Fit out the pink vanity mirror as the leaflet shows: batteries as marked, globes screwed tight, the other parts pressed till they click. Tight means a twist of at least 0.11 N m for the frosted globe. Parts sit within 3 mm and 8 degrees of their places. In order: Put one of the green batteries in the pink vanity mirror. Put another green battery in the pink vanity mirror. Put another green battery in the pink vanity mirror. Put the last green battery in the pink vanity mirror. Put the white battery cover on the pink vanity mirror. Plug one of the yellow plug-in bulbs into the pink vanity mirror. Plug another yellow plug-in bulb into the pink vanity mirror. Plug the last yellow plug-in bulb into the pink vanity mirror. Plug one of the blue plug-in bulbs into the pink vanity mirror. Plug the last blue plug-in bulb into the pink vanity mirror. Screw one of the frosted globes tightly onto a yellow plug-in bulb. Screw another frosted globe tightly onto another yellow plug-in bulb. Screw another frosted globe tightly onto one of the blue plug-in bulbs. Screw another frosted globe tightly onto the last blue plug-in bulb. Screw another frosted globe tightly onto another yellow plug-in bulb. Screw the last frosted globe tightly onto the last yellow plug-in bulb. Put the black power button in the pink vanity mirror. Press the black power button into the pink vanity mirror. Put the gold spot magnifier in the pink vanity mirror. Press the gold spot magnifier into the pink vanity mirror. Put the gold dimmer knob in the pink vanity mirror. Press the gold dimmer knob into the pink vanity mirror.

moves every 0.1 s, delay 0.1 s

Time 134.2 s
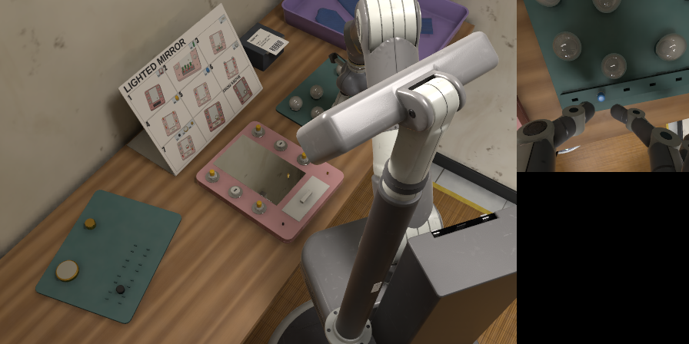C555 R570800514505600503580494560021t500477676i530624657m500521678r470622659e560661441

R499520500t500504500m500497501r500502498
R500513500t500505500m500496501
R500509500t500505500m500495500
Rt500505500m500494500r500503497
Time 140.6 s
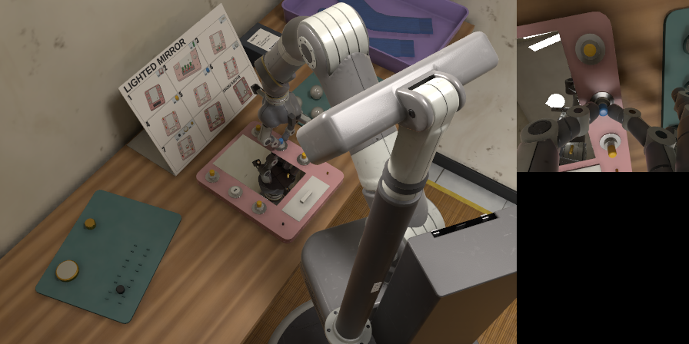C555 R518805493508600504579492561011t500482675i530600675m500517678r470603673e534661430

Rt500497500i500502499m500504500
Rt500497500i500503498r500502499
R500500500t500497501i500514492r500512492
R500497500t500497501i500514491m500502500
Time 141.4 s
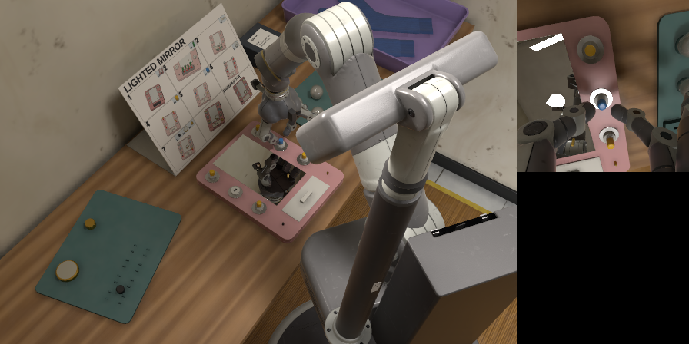C555 R518799493507600504579492561020t500477675i530613667m500521678r470616664e536659427

R512467508500506500500i500507495
R522480516500510500500r500507494
R531494522499514500500r500503497
R539501528499519500500i500505496r500505496
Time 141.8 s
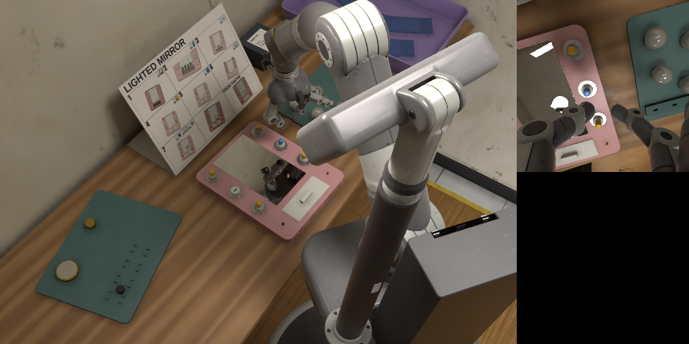C555 R525788498507600503585492552021t500477676i530616664m500521678r470621660e541654423

R545501533500522500500i500505496
R548501534500523501500i500505496
R549500534501523501500i500505495r500501499
R548500534501523500500i500504496
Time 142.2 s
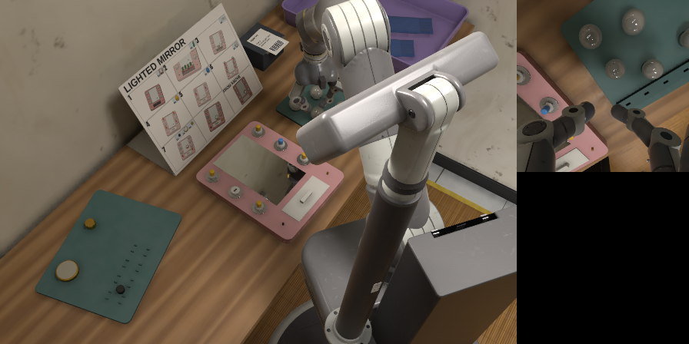C555 R545788512507600500598493521021t500477676i530621660m500521678r470624658e544659432

R547500534501522500500i500504496
R548500534501522500500i500503497e516518527
R549500534501523500500
R548500534501523500500
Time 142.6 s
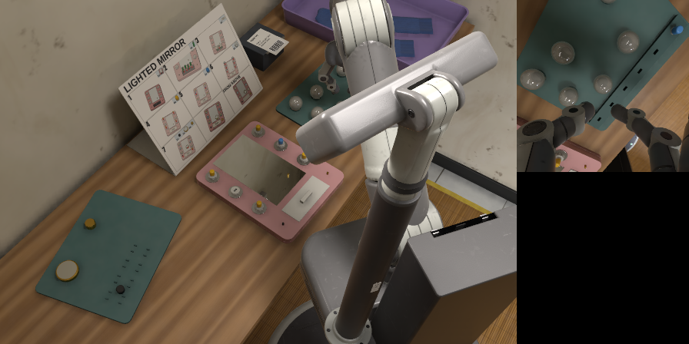C555 R566788527507600498599493485021t500477676i530620661m500521678r470624657e550666444

R547500534501522500500i500503497
R548500534501522500500i500503497
R548500533501522500500i500503497
R541501529501519500500i500503497
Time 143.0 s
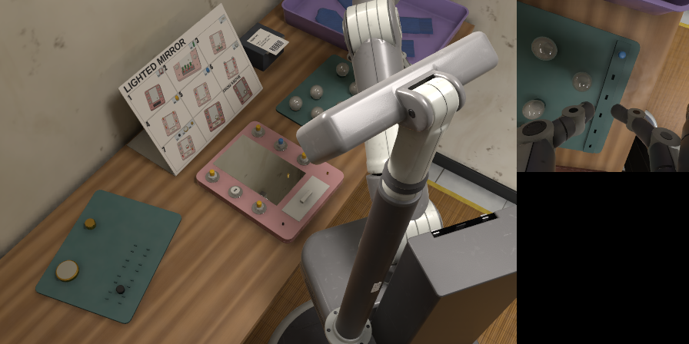C555 R587788543506600496588493452021t500477676i530618663m500521678r470624657e558678457

R534502524501516500500i500503497
R524507517501511500500
R516512511501507500500i500505496
R507509505i500506495
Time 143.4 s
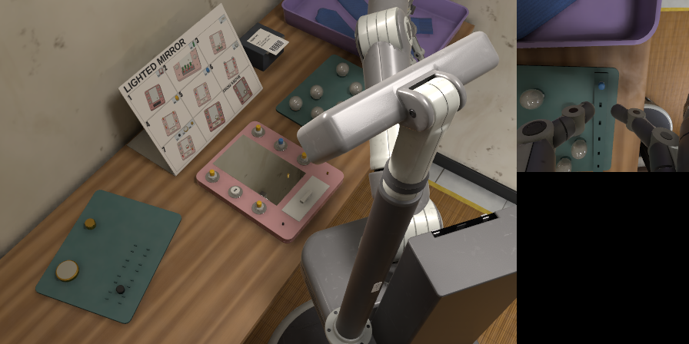C555 R601790552504600495575494435021t500477675i530615665m500521678r470624657e566691466

R502502501501501500500
Ri500505496
Ri500505496
R500502500i500505496
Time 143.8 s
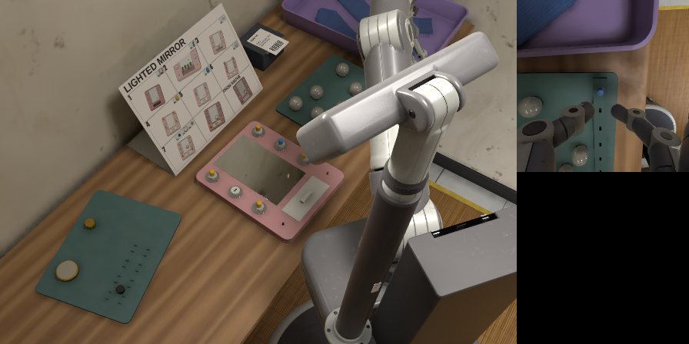C555 R602792553504600496574494433021t500477675i530620661m500521678r470624657e568693467

R499507500i500503497
R499515500
R500526500
R500533500501499499500
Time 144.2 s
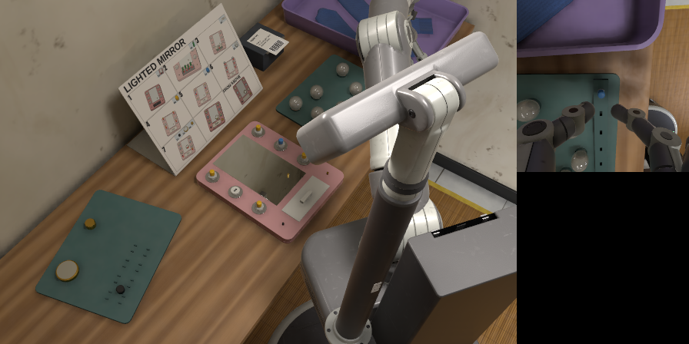C555 R602796553504600496574494433021t500477675i530624658m500521678r470624657e568694468

R500528500
R499519499t500503500m500496500
R500513499t500504500
R500509500m500496500
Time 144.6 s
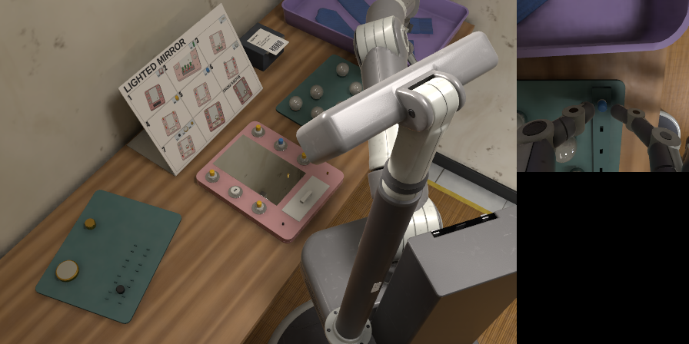C555 R602807553505600496575494434019t500478675i530624657m500520678r470624657e567699470

R500505500t500504500m500495500
Rt500504500
Rt500504500m500495500
Rt500503499m500495498
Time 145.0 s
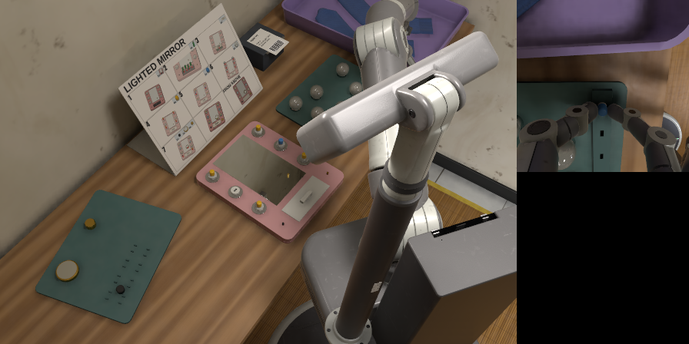C555 R602809553505600497574494434011t500482676i530624657m500516678r470624657e567700470

Rt500511495i500495505m500481491r500495504
Rt500519491i500493506m500470484r500493506
R500499500t500521490i500493506m500467482r500493506
R500497500t500521490i500492506m500467482r500492506
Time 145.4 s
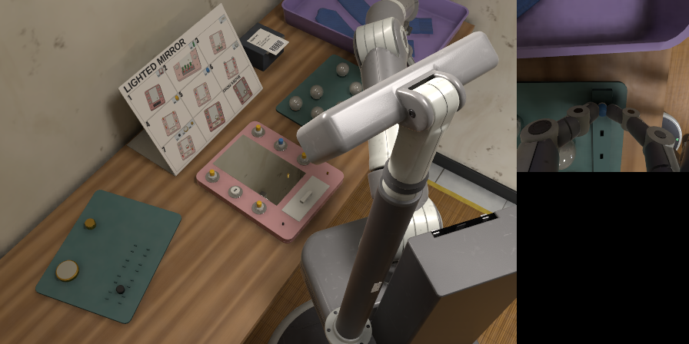C555 R602809553505600497574494434007t500483675i530620661m500513677r470620661e567700470

R500491500i500492506r500492506
R500477500i500492506r500492506
R499462499i500492505r500492505
R494455495i500492505r500492505
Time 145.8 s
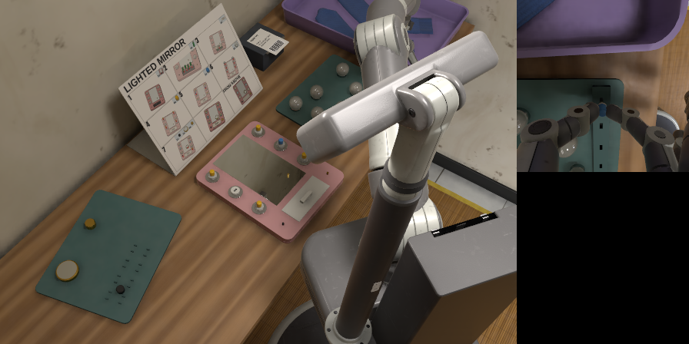C555 R602802553505600497575494434006t500484675i530611668m500513677r470611668e567698469

R488458490i500493504r500493504
R479474482i500493504r500492504
R470492474
R460500466i500495502r500494503
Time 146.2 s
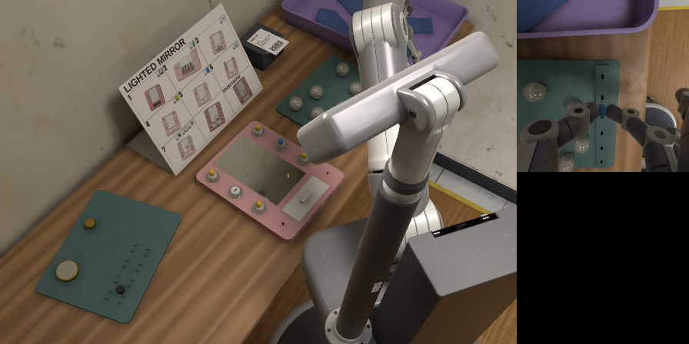C555 R595788547505600497575495434006t500484675i530602673m500513677r470601673e563685462

R454500461r500494502
R453499459i500497501
R453500459i500496502
R453500459
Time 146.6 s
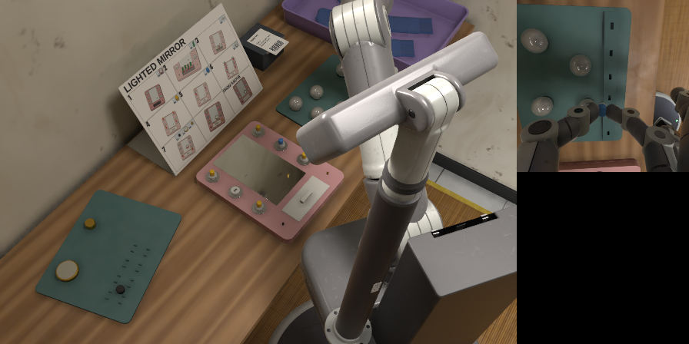C555 R575788530505600498575495433006t500484675i530598675m500513677r470594676e550672450

R452500459e482479469
R451500459
R452500459499499500500
R452500459
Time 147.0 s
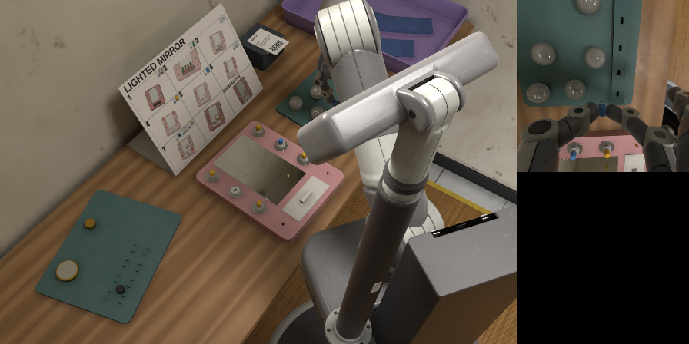C555 R551788509505600498575495434006t500484675i530594677m500513677r470594676e539660432

R453500459
R453500459
R452499459
R452500459
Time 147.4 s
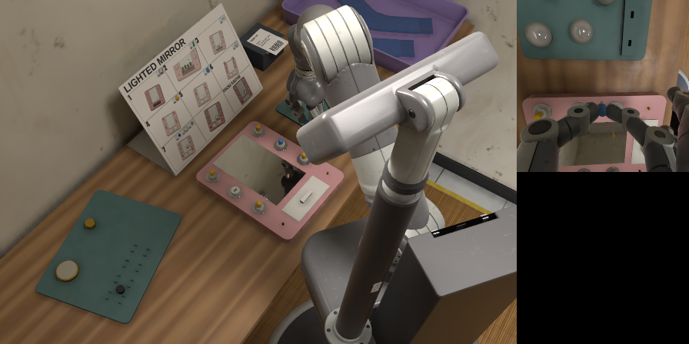C555 R533788493505600497575494434006t500484675i530594677m500513677r470594676e535656421

R452500459
R452500460
R453500459499499500500
R453500458
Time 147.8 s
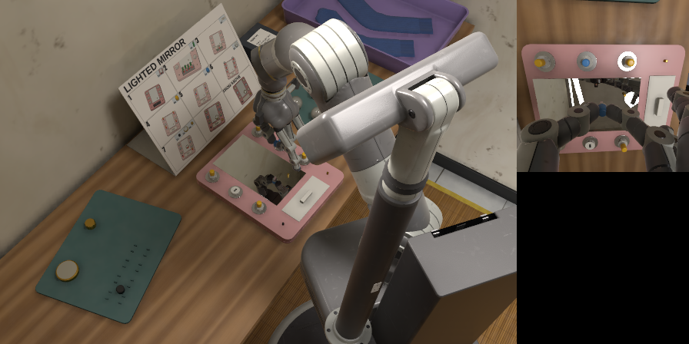C555 R511788475505600497575494434006t500484675i530594677m500513677r470594676e530653408

R453500460
R458500465
R466501471
R476503479
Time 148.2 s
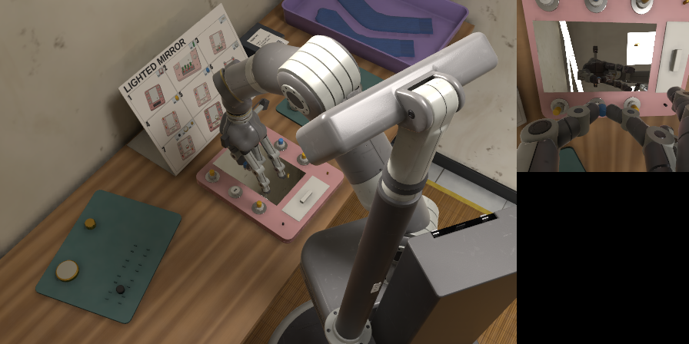C555 R492788458506600497575494435006t500484675i530594677m500513677r470594676e526652398

R485506487
R493505494
hold
hold
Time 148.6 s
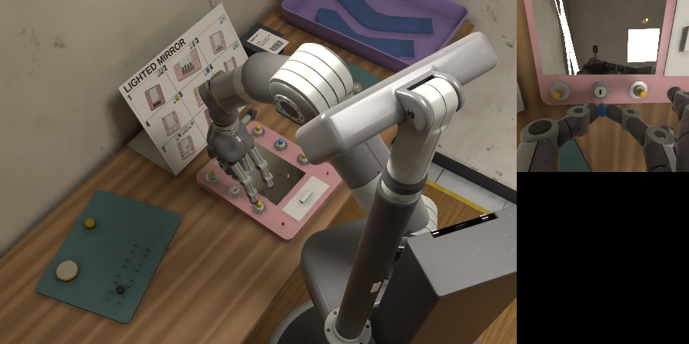C555 R486790453506600497575494435006t500484675i530594677m500513677r470594676e523653395

hold
R500506500499500501500
R501513500
R501521501499499501500
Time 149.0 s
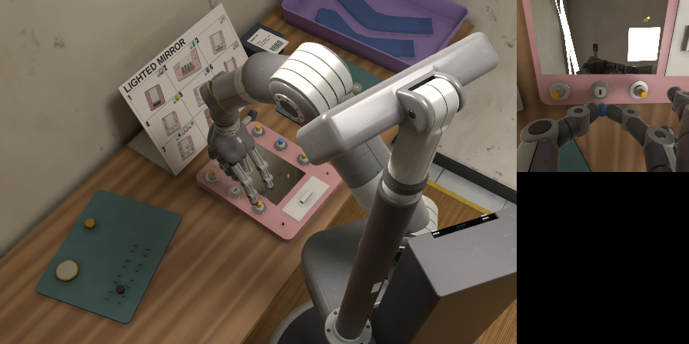C555 R487792453505600496576494435006t500484675i530594677m500513677r470594676e522653396

R500525501
R501521501500500501500
R501514500
R501509500
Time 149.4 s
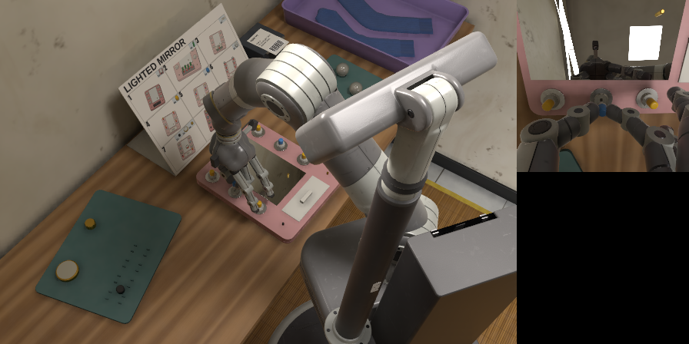C555 R487801453504600495576494435006t500484675i530594677m500513677r470594676e518658400

R500507500
R499505500
R500504500
R500506500
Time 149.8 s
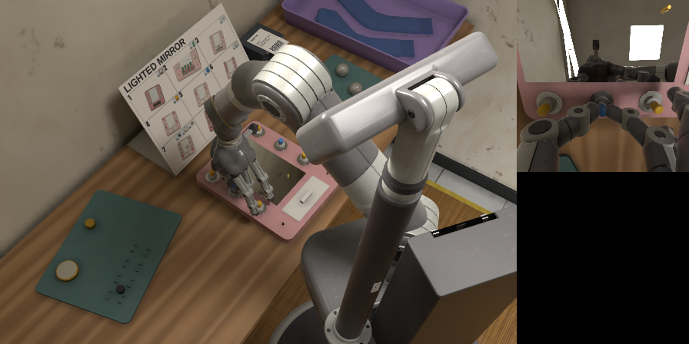C555 R487804453504600495576494435006t500484675i530594677m500513677r470594676e516659401

R500508500
R500508500
R501510500
R501512500
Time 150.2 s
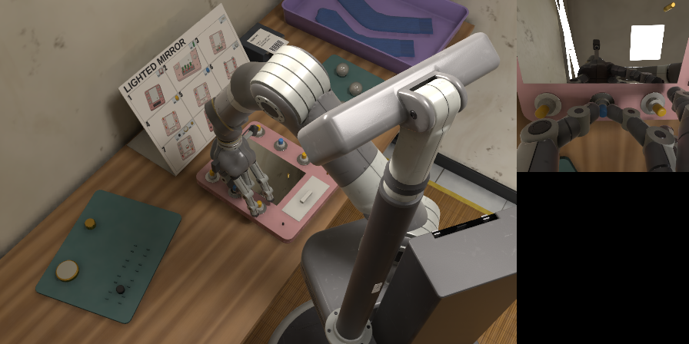C555 R487806453503600495576495435006t500484674i530594677m500514677r470594676e515660402

R501513500e496506508
R501513500
hold
R502509500
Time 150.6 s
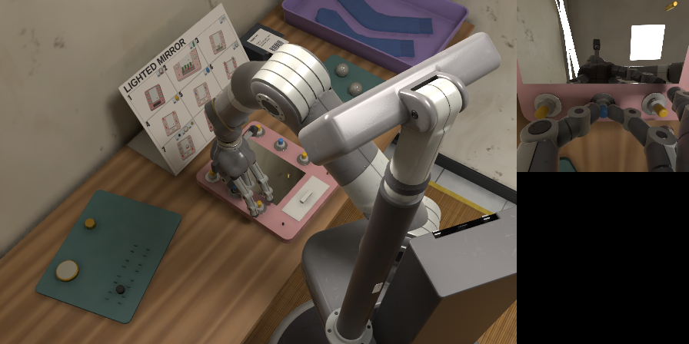C555 R486806453503600495576495435006t500485674i530594677m500514676r470594676e515660403

R502505500
R502501500
R502498500
hold
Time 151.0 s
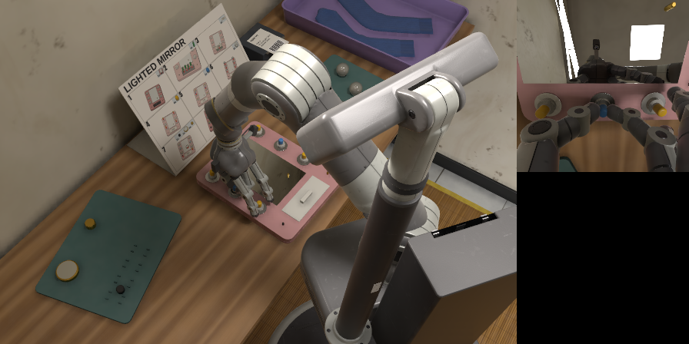C555 R487806453503600495576494435006t500484674i530594677m500514676r470594676e516660403

hold
R501499500t500516493m500475488
R501498500t500505498m500491497
Rt500499500m500501500
Rt500498500m500502500
Rt500497500m500503500
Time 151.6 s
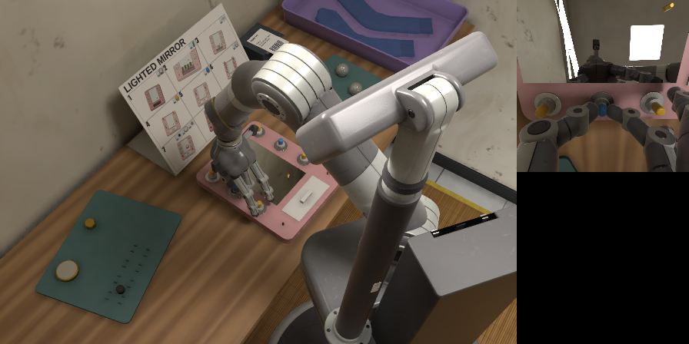C555 R487805453503600495576494435010t500482675i530594677m500515677r470594676e516660402

Rm500503499
R500500500t500498500i500504498m500503500r500504498
hold
R500499500i500513493m500502501r500512494
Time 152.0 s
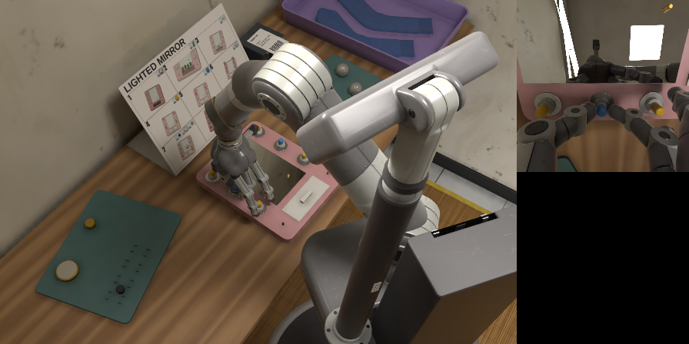C555 R487805453503600495576494435015t500479675i530596676m500518677r470596675e516659402

R500496500t500498501i500517490m500502501r500518490
R500487500i500516490m500502501r500516490
R500475500t500498500i500516489m500502500r500516489
R500467500t500498500i500512491r500512491
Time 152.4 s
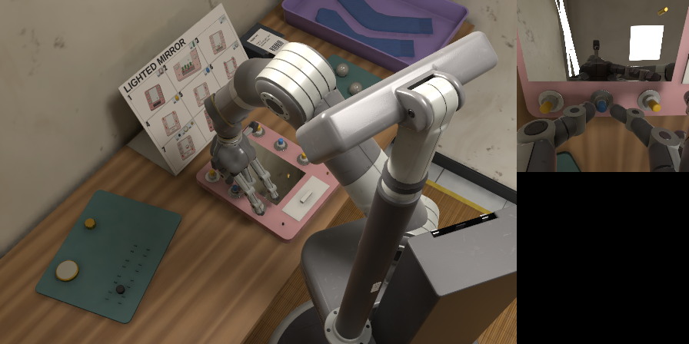C555 R487801453503600495576494435019t500478676i530613666m500520678r470613666e517658401

R500465500i500509493m500501500r500509493
R500474500
R500488500r500503498
Ri500501499
